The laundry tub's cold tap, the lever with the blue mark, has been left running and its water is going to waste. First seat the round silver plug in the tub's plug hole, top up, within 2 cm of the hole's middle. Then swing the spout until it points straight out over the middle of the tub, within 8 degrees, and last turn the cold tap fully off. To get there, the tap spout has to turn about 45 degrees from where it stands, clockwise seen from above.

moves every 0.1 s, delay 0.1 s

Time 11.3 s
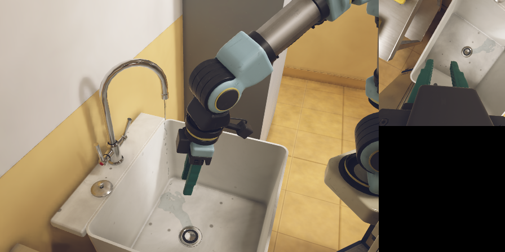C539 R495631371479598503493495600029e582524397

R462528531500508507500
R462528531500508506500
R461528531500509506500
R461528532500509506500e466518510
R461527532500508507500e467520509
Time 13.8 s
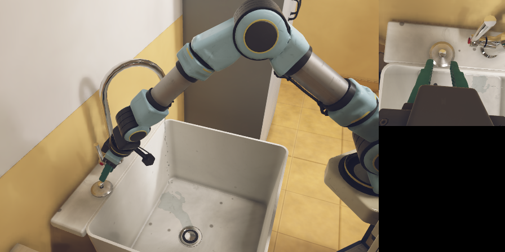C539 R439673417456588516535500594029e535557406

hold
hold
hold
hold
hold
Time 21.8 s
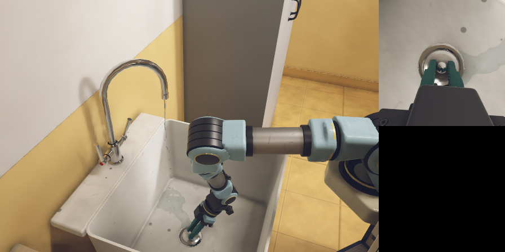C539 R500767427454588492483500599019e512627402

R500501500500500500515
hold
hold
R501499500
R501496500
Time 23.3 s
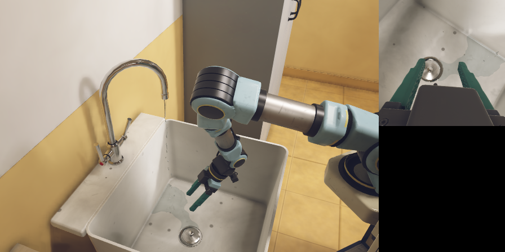C539 R500724438443582489481500598058e517591409

R496447519498499507500
R496446520498499508500e520461514
R497447519498499508500e521463512
R496447519498499507500e523463511
R496446520498499507500e525463510
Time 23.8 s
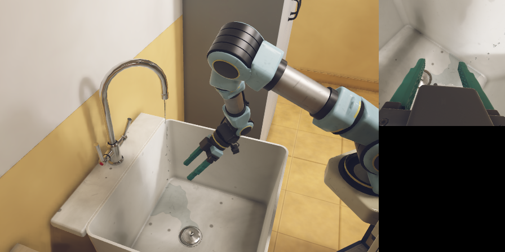C539 R498696449433573486480501598058e528570416

R496446519498499508500e526466508
R497446520498499508500e527468507
R496446519499499507500e527469505
R496446519499499507500e527471504
R496446520498499507500e526475503
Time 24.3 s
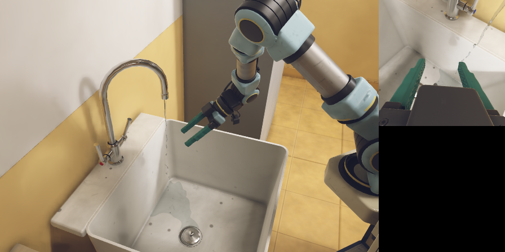C539 R495667459424563483478500598058e543552419

R497447520498498507500
R497446520499498508500
R496446519499499508500
R494448519498499507500
R487454516498499507500
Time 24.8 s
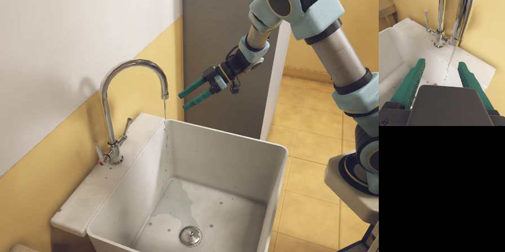C539 R493642469418553479476500597058e554543420

R479467511499499506500
R470488502
R467505496500500502500
R472511493e482513497
R482509496
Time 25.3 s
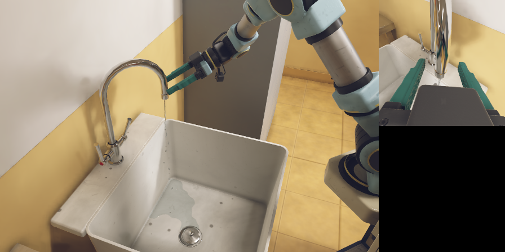C539 R479634471415547477474500597058e552544420

R491504497
hold
hold
hold
hold
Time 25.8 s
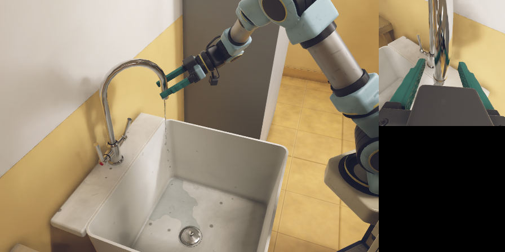C539 R476635470415547478475500597058e551545420

hold
hold
hold
hold
hold
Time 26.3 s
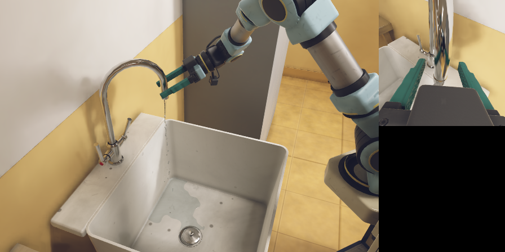C539 R476635470415547478475500597058e551545420

hold
hold
hold
R501499499499500500467
R502499498
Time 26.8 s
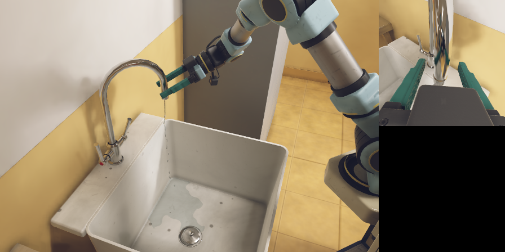C539 R476635470415547478475500597057e551545420

R504499493500500500500
R505499487
R507499480
R508500472
R507500465
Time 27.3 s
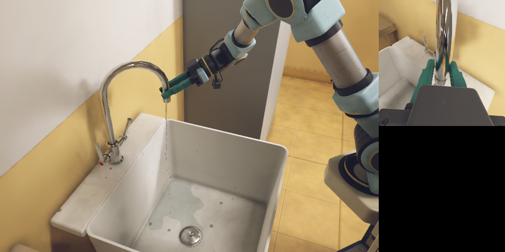C539 R479635464414547478475500597025e553543417

R505499460
R502499458
R499499458
R496500462
R495499468
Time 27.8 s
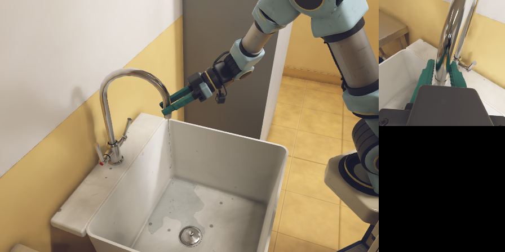C539 R480635443414547478475500597025e560535407

R495499476
R496499484
R498500492
hold
hold
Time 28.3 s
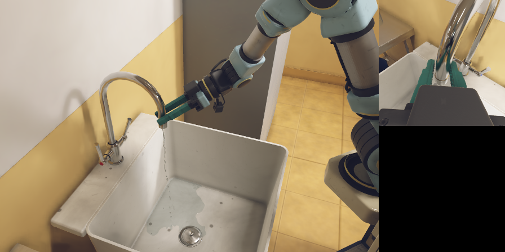C539 R478635433414547478475500597025e563533402

hold
R500499500
hold
hold
R500499500
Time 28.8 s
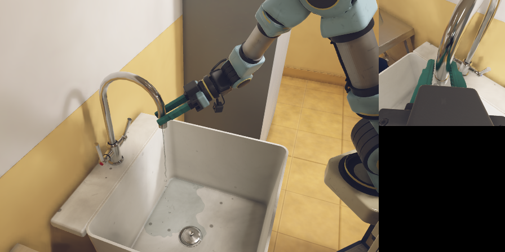C539 R478635433415547478475500597025e563533402

hold
hold
hold
hold
hold
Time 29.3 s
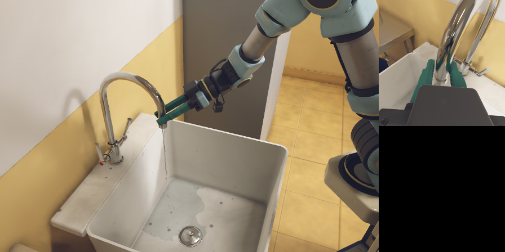C539 R477635433415547478475500597025e563533402

R500499501500500500519
hold
hold
hold
hold
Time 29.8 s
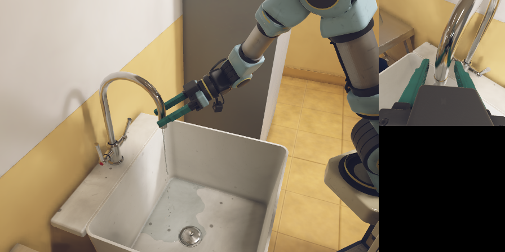C539 R477635433415547478475500597044e563533402

hold
R504498500
R511494502
R519491508e512493501
R526490517501500500500e514493504
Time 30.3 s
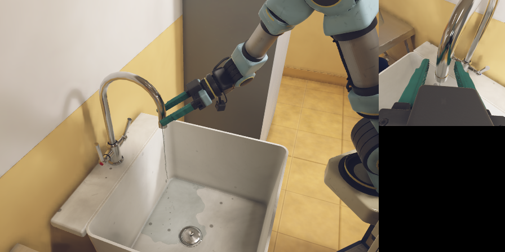C539 R482633435414547478475500597044e566531402

R522498526502500499500
R506513535502501498500
R488526538503502497500
R475530536504502497500
R468528531504502498500
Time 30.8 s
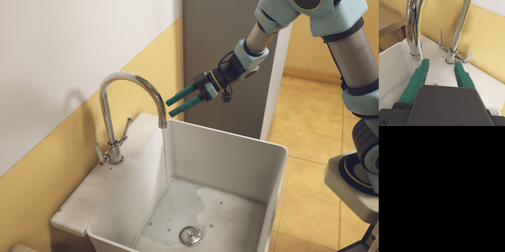C539 R482640452416551482477496597044e556539409

R464528526503502498500
R462528525503502497500
R462528524504502497500e467533507
R463526520504502498500
R467523514
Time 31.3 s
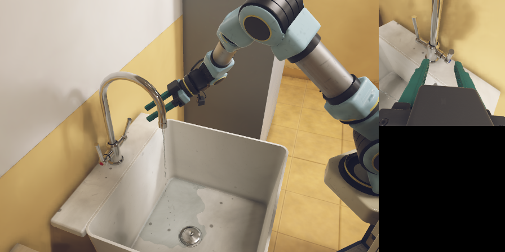C539 R462656465418556487478491597044e538556415

R470520507501501500500
R472518502501501500500
R475516498
R480513498
R486508498
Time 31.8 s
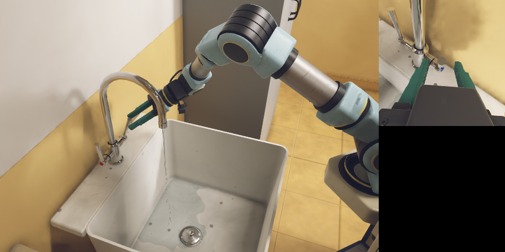C539 R448666467418557488479490597044e530567416

R494503499
hold
hold
hold
hold
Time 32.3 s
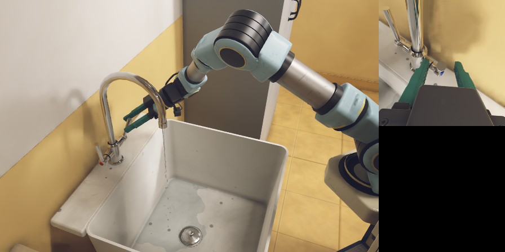C539 R446667466418556488479490597044e529568416

hold
R502499499
hold
hold
R500499500
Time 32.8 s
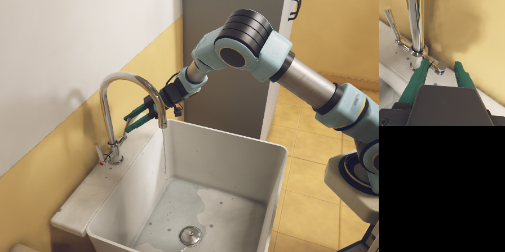C539 R446667466418556488480490597044e529568416

hold
hold
hold
hold
hold
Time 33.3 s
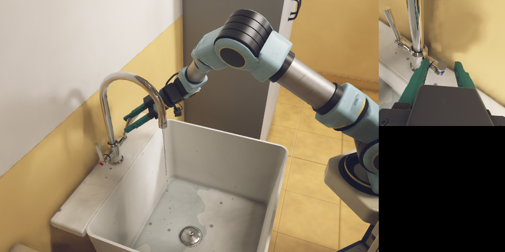C539 R446667466418556488480490597044e529568416

hold
hold
hold
hold
hold
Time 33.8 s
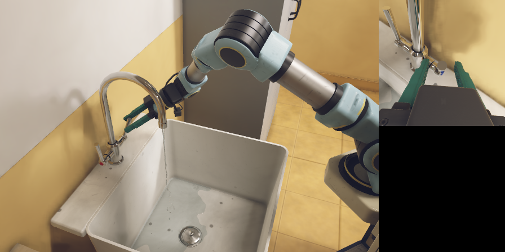C539 R446667466418556488480490597044e529568416

R501499500500500500460
R501499500500500500460
R500499500500500500460
R500499500500500500466
hold
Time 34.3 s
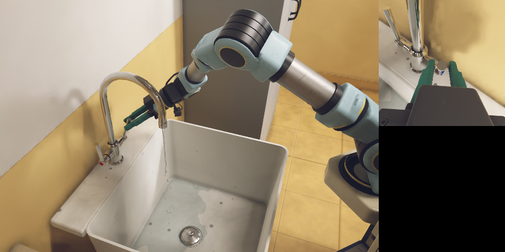C539 R446667466418556488479490597020e529568416

hold
hold
hold
hold
R499498501500500497500
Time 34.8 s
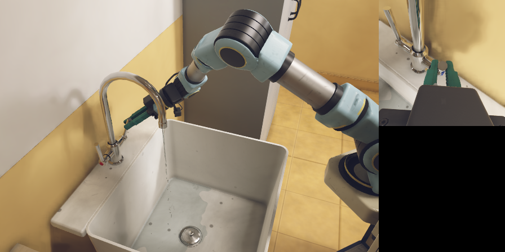C539 R446667466418557488479491597013e529568416

R498498502498500494500
R496498502497500491500
R495498503496500489500
R493498503495500486500
R493498503495500486500
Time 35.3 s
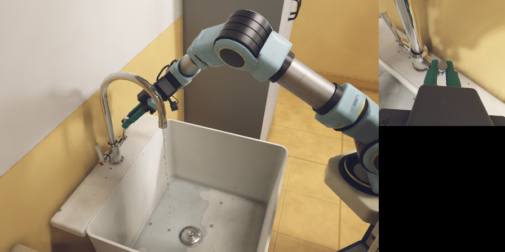C539 R444667467428568484478499598013e529568416

R493499503496500487500
R494499503496500489500
R494499503497500490500
R495499502497501492500
R494499503496502493500
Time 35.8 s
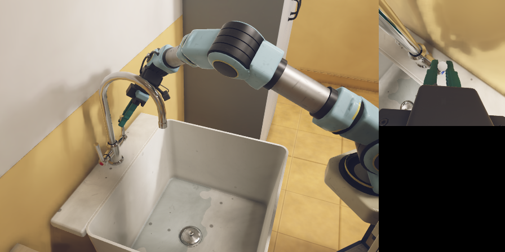C539 R442667468446582480479510597013e525575416

R493499503495501494500
hold
hold
hold
hold
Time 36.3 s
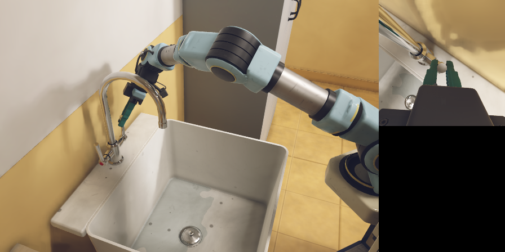C539 R442667468451584479479513597014e525577417

R493499503497501500526
hold
hold
hold
hold
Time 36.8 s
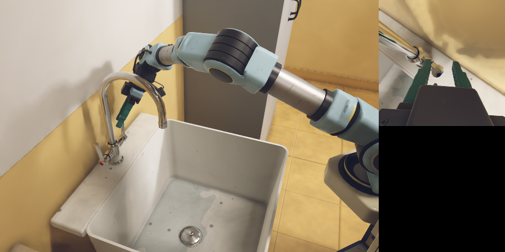C539 R440667469450584477480514597040e524579418

R501499499
hold
R504494501
R508486503
R515475507
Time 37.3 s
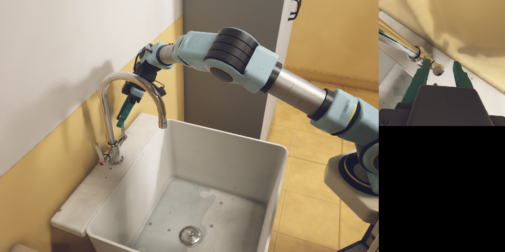C539 R441664469450584477480515597040e525577418

R521466510
R525461514
R526460515
R522467513
R516476510
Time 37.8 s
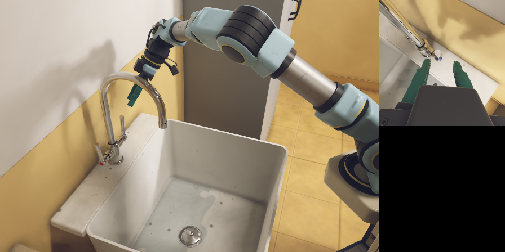C539 R453646476450584477481515597040e532565419

R509487505
hold
hold
hold
hold
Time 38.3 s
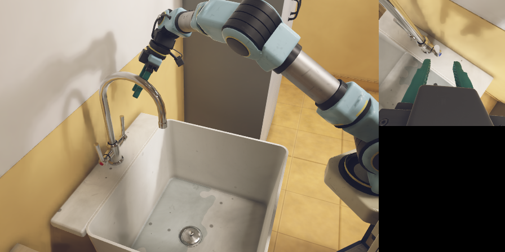C539 R455643478450584477480515597040e534563420

hold
hold
hold
hold
hold
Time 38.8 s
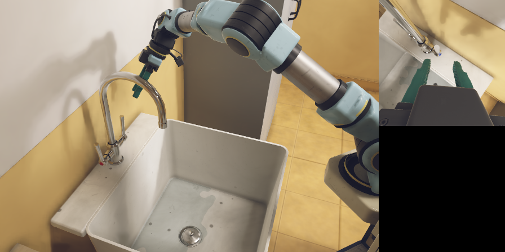C539 R455643478451584477480515597040e534563420

hold
hold
hold
hold
hold
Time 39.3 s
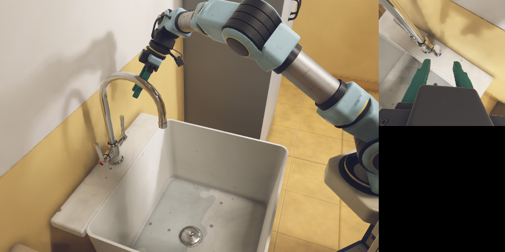C539 R455643478450584477480515597040e534563420

hold
hold
